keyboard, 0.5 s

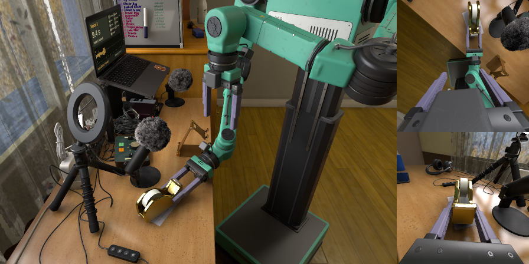R -83 579 529, -73 25 -64, -66 -1 75, 47. L 55 347 575, 0 100 0, -70 0 71, 80. Camera 609, 0 56 83, 100 0 0

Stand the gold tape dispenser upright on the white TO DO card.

R> f5 s1 x10
